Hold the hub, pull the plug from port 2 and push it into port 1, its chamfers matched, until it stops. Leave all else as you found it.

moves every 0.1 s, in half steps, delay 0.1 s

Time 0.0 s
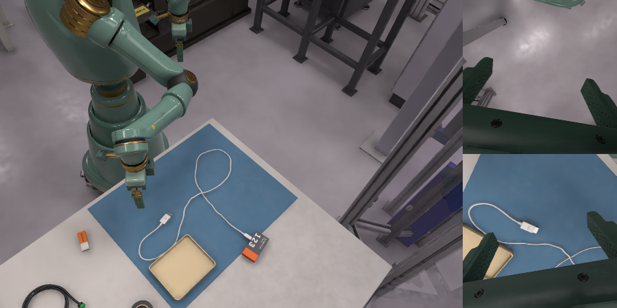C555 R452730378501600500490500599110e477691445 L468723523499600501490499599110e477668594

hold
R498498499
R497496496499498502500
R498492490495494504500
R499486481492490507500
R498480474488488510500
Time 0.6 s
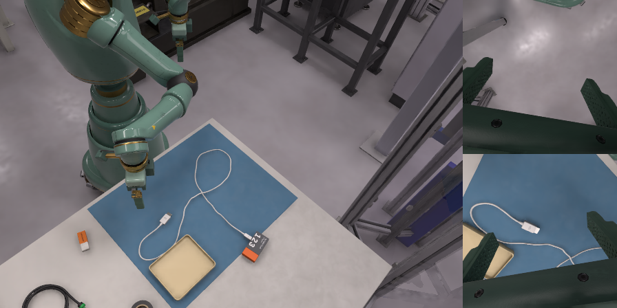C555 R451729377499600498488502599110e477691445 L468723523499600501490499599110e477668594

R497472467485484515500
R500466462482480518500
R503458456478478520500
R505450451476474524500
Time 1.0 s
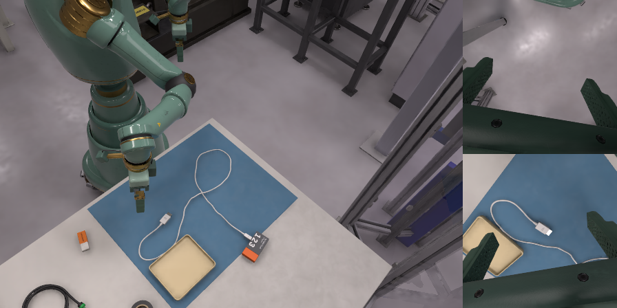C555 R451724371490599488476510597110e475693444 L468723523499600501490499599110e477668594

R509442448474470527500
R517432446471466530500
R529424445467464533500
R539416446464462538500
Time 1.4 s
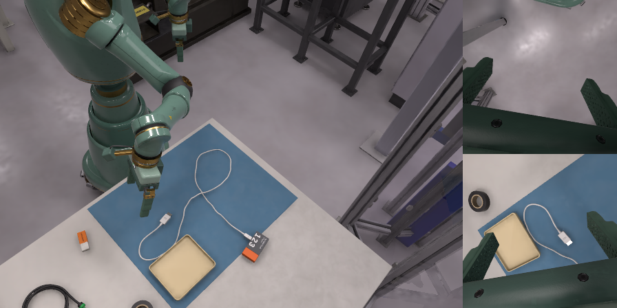C555 R453712360476591466454520586110e473696443 L468723523499600501490499599110e477668594

R552410453460458542500
R568404461459454544500
R586398473455452547500
R604398487454450550500
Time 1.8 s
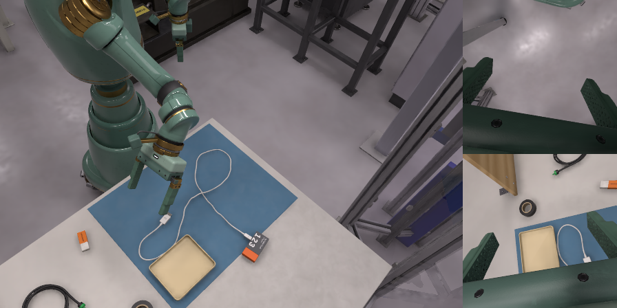C555 R464693350466569436425522562110e469699442 L468723523499600501490499599110e477668594

R622400505449448555500
R635402523444446559500
R641402544433448573500
R630400559414456591500e436538476
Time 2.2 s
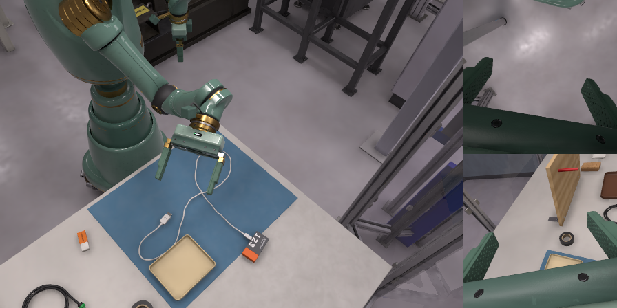C555 R488671350476528407404502526110e464704441 L468723523499600501490499599110e477668594

R601404562398474605500e418540457
R576414562384488611500e404532438
R570438566379498615500e395520425 L498498499
R581480569377504623500e391504419
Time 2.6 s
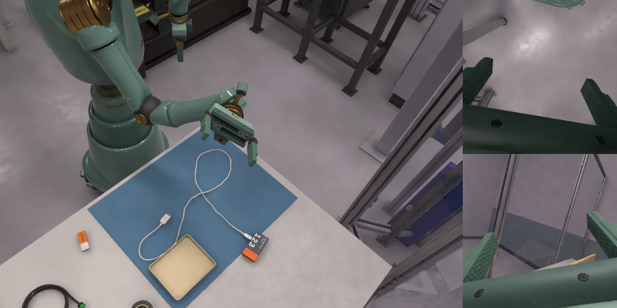C555 R511652362502453412418448526110e449711434 L468723523499600501490499599110e477668594

R595538565380508631500e395490416
R603600549386512637500e403476418
R595652520395520637500e420464420
R581680488401526633500e445454428
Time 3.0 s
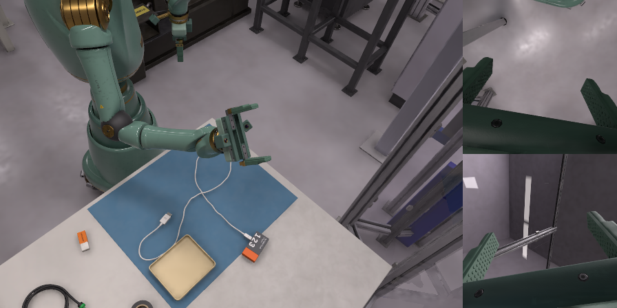C555 R530658375562429466480444580110e429710418 L468723523499600501490499599110e477668594

R570680469406530625500e478450439
R571652472410528609500
R585616497412518596500e556452462
R594574522416502583500e580450472
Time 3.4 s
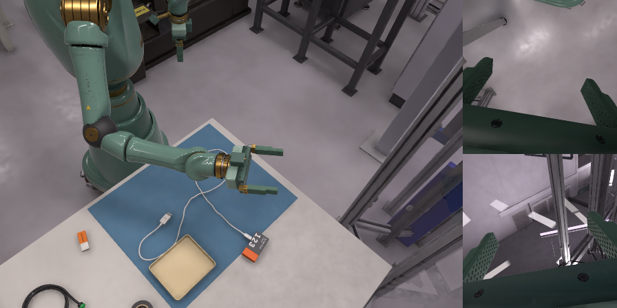C555 R547694371597486479523512597110e424701406 L468723522500600501490499599110e477668594

R588542539424488573500e586444477
R569522541426478568500e579440483
R550512533427472566500e572434483
R533506519428466564500e563430483
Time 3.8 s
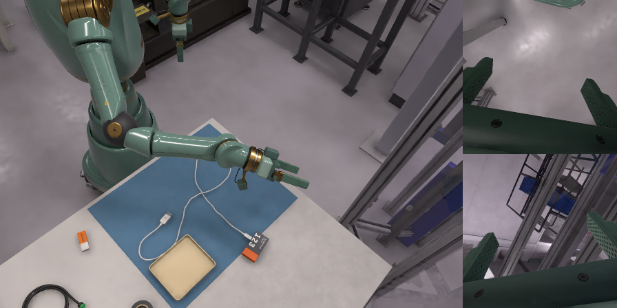C555 R564705377594527479497569573110e441691402 L468723523499600501490499599110e477668594

R512500504432462561500e551430484
R494494490437460560500e541430485
R480490478440458559500e534430486
R467486469445456557500e524436488
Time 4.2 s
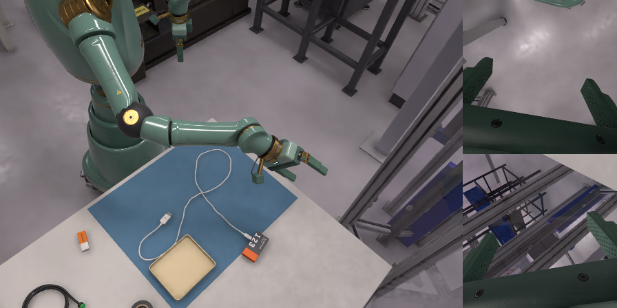C555 R568706378579557480448581526110e452677399 L468723523499600501490499599110e477668594

R456482463452454554500e518440487
R449478460460454551500e511442488
R442476456466456548500e506446488
R437474456472456544500e502450488
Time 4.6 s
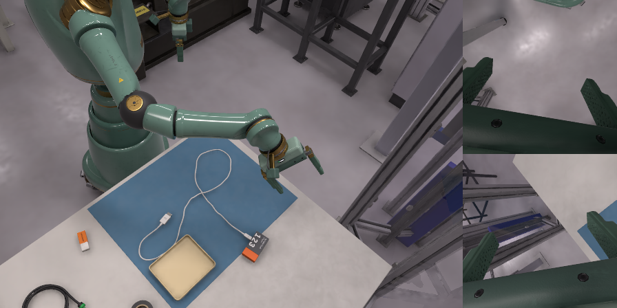C555 R559703371559578479419555478110e456664396 L468723523499600501490499599110e477668594

R435474457478458543500e498456490
R434476461482460538500e494462490
R435476464489462535500e493466492
R440478469493464530500e492472494
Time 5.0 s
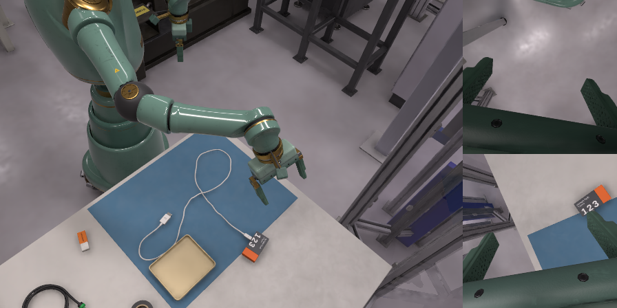C555 R545698362539590480419523446110e455655394 L468723523499600501490499599110e477668594

R444480473495466527500e492474494
R449482476497470523500e491478495
R453484478497474519500e495482493
R461488484500480513500e492488494
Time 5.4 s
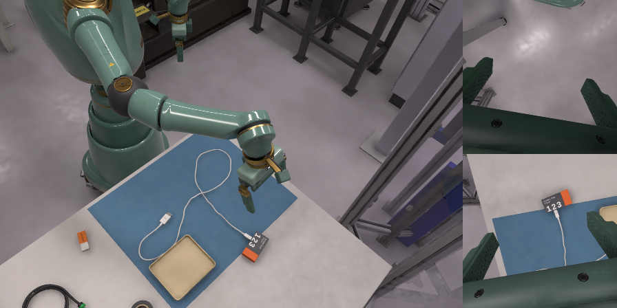C555 R533694356525596484432506427110e453649392 L468723523499600501490499599110e477668594

R468490488501484512500e490490497
R473492491502486510500e496492498
R482494495501490507500e501494498
R490496497
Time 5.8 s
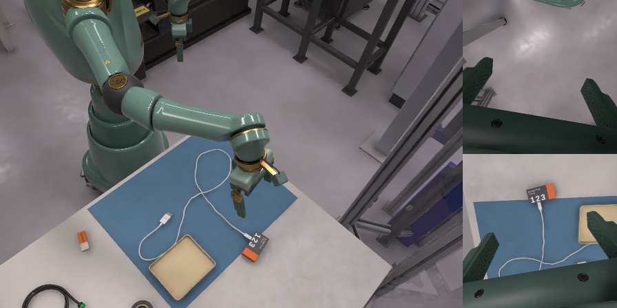C555 R526693354519597488443501418110e451647391 L468723523499600501490499599110e477668594

R496498500499498502500
hold
hold
R500498500
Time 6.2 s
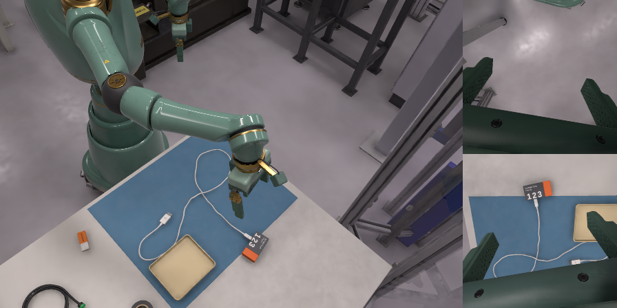C555 R524692353517598488445500417110e451646391 L468723523499600501490499599110e477668594

hold
Le511462497
L498500499e520422492
L498498499e520402483
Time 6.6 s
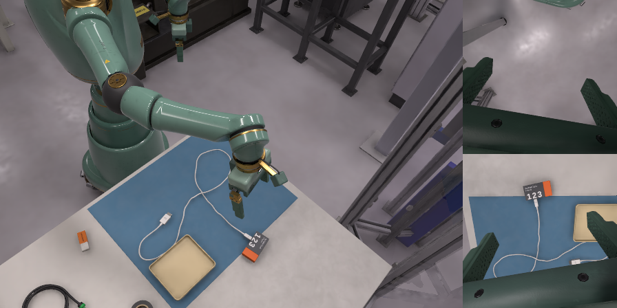C555 R525692353517598488445499417110e451646391 L468723523500600501490499599110e478665593

Le514400478
L497498501e508400472
Le501398464
Le494404459
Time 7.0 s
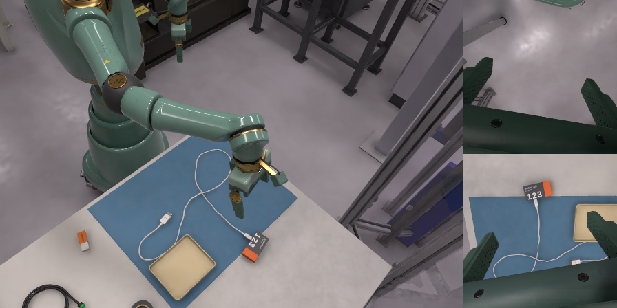C555 R525692353517598488445499417110e451646391 L468723523500600501489499599110e481645589

Re500500500 Le487404451
L498500499499502502500e479408444
L499498497499500502460e476416447
L502494492494492503460e485458476
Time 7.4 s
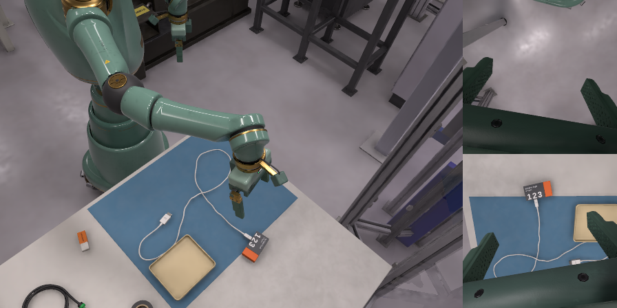C555 R525692353517598488445500417110e451647391 L468723523499600501490499599110e478624579

L510486480486482509460e498492512
L524478463478470516460
L535468446472462519460
L538462436469460520472
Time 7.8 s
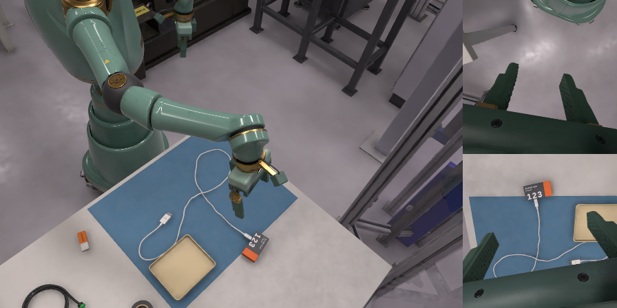C555 R525692353517598488445500417110e451646391 L471720517493599489474509596037e477620579

L540460433468458522500
L540460435468458522500
L544458437467456519500
L542458436467456519500
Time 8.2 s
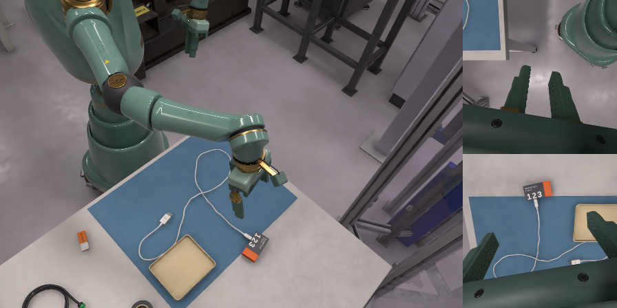C555 R525692353517598488445500417110e451647391 L480711503485592464444522580024e479626585

L543458435467458521500
L543458435467458521500
L545458435468456522500
L544458437469458520500
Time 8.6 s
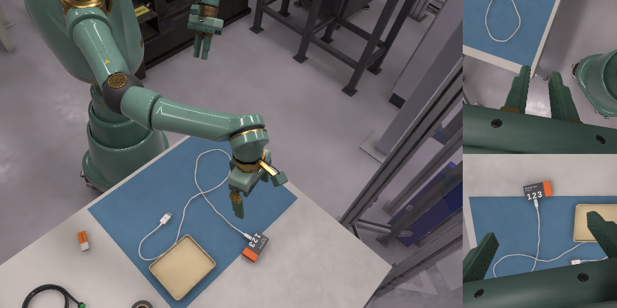C555 R525692353517598488445500417110e451647391 L489703489488579440419527552024e480632587

L544456437467458519500
L546456438467458519500
L548456439467458519500
L546458438467458519500
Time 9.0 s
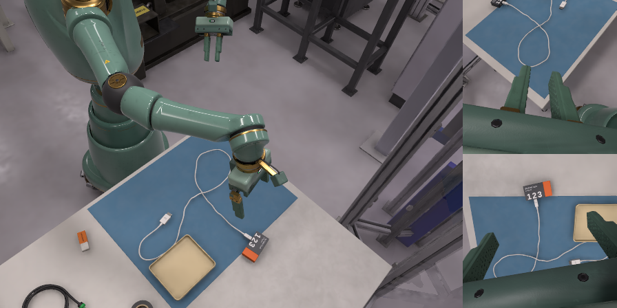C555 R525692353517598488445500417110e451647391 L499694476499562422404522519024e480636585

L545458440469456520500
L538462448468456522500
L532468460469458520500
L523480474476468515500
